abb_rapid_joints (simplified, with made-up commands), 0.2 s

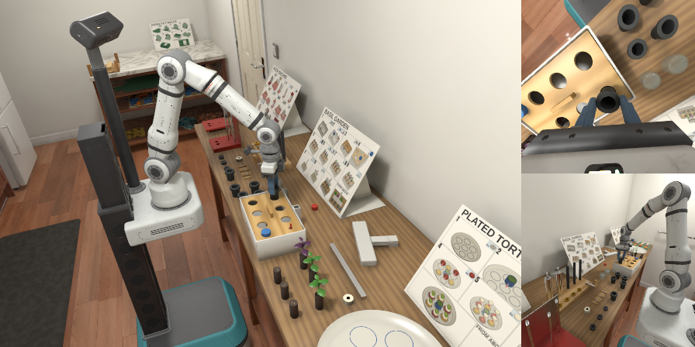R joints 32 15 119 0 46 1, 428 -231 126, 0 0 -100, 55 84 0, 42. Torso joints 511. Base. Camera 87 -1404 920, 21 83 -51, 95 -30 -10
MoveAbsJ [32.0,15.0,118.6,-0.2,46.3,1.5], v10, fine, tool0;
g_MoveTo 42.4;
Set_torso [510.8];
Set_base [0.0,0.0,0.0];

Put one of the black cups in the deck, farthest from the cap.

MoveAbsJ [32.0,15.7,118.9,-0.2,45.4,1.5], v30, fine, tool0;
g_MoveTo 32.4;
